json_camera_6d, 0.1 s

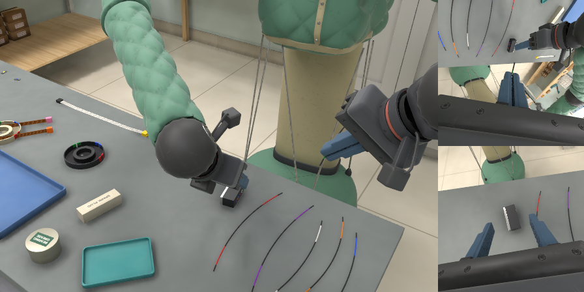R 14 58 826, 30 26 92, 89 28 -37, 62. L 168 7 648, -45 29 84, -72 -68 -15, 1. Camera 611, 0 -81 -58
{"right": {"position": [0.014, 0.058, 0.826], "rotation": [0.350, -0.925, 0.149, 0.888, 0.278, -0.365], "gripper": 0.062}, "left": {"position": [0.168, 0.007, 0.648], "rotation": [-0.524, 0.677, -0.517, -0.721, -0.675, -0.153], "gripper": 0.001}}

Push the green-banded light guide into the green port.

{"right": {"position": [0.015, 0.074, 0.839], "rotation": [0.291, -0.942, 0.164, 0.922, 0.231, -0.312], "gripper": 0.062}, "left": {"position": [0.168, 0.006, 0.648], "rotation": [-0.524, 0.677, -0.517, -0.722, -0.675, -0.153], "gripper": 0.004}}
